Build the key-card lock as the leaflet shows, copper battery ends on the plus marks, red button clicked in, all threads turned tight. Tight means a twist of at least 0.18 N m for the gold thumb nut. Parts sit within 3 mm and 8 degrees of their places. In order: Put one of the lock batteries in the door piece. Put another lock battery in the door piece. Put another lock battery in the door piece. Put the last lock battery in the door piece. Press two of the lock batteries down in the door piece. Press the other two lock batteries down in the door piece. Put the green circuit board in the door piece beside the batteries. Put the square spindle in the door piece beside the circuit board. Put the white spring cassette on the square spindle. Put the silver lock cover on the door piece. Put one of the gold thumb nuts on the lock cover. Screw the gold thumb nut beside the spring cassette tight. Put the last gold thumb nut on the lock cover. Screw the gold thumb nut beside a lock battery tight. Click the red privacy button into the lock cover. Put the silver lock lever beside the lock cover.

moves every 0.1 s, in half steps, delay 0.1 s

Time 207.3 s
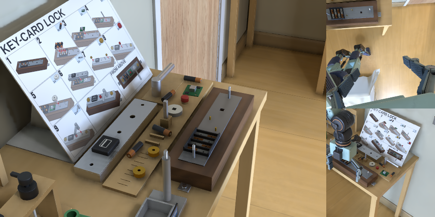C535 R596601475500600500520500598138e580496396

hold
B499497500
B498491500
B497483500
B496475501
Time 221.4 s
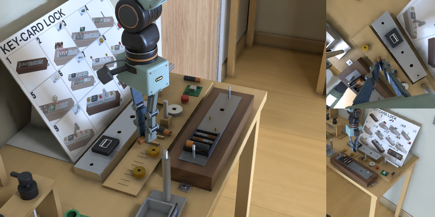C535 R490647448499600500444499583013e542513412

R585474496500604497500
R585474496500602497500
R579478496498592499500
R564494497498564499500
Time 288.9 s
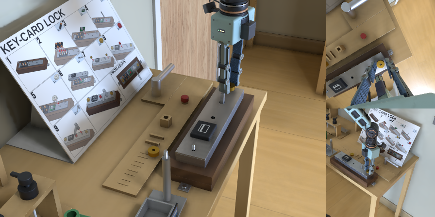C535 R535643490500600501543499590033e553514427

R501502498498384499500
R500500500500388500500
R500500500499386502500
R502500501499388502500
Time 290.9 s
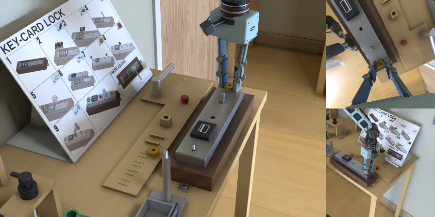C535 R535643490500600500437500577026e563512433

R498500499501614498500
R499500502500614500500
R499500502500616500500
R499500502501620498500e459510478
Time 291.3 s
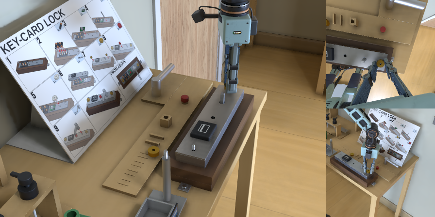C535 R535643490500600500519500598026e555513429

R499500502501618498500
R499500502501616498500
R499500502503618500500
R499500502503618500500
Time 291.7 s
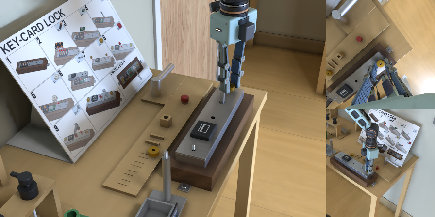C535 R535644489500600500589500546026e547516425

R499500502501614498500
R500500503500618500500e458520479
R500500503503616500500
R500500500501618498500
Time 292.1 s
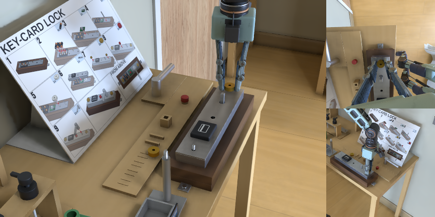C535 R535644490500600500592500461025e539520421

R500500500501616498490
R500500500501616498500
R500500500501616498500
R499500502501618498500
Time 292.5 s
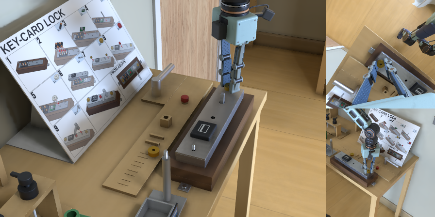C535 R536644490500600500528500404024e532525417

R499498502500618500500
R499498502500618500500e462534483
R499498502501608498500
R499498502501566498500
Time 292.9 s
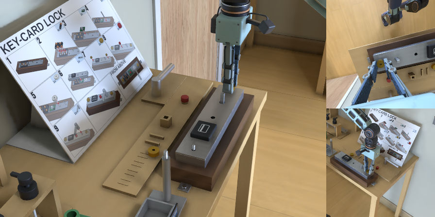C535 R536644490500600500445500417024e524532414

R499498502500522500500
hold
hold
R499498502500500500510
R499498502500500500508
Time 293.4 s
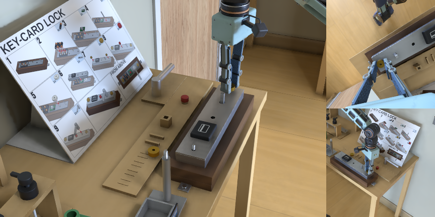C535 R536644490500600500437500423024e523533413

hold
hold
R501502498500472500500
R501502498500428500500
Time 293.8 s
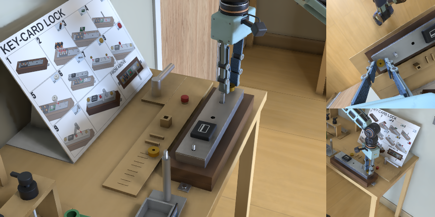C535 R535644490500600500438500421032e524532414

R503500500500396500500
R500500500500386500500
R500500500500388500500e529476515
R500500500500386500500
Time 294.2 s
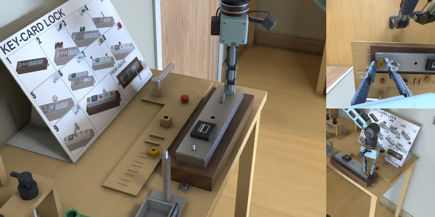C535 R535644490500600500510500400032e530525417

R500500500500384500500
R500498500498384499500
R500498500498384499500
R500500500499386502500
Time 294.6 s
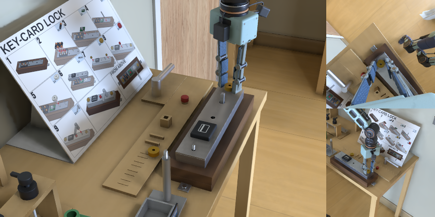C535 R535644490501600500583499444032e538520420

R500500500499388502500
R500500500500388500500e529486515
R500500500500386500500
R500500500500386500500
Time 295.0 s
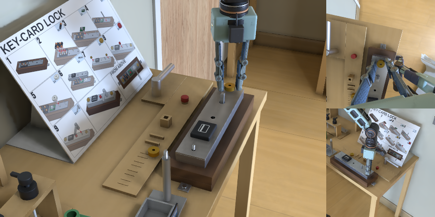C535 R535644490500600500596500527032e546516424

R502500501500386500500
R500500500498386499500
R500500500498386499500
R500500500499386502500
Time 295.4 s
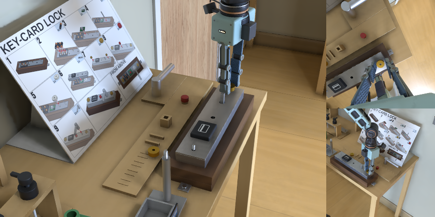C535 R535644490501600500542499591032e553514428

R501500498499388502500
R500500500500386500500
R500500500500386500500e527498514
R500500500499384502500
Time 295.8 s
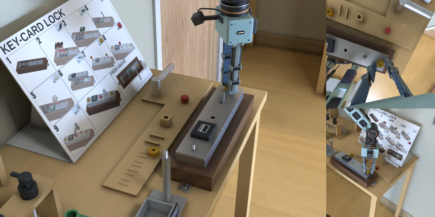C535 R535644490500600501458499591032e561513432

R500500500499386502500
R500500500500388500500
R500500500500404500500
R500500500500438500500
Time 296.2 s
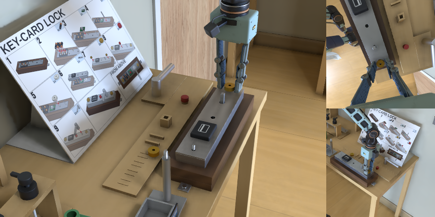C535 R535643490500600500404500528032e568512435

R500500500500466500485
hold
hold
hold
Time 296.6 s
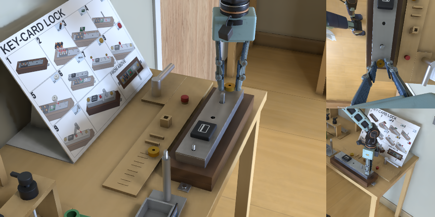C535 R535643490500600500400500506026e569513436

hold
hold
R500500500500526500500
R500500500500574500500
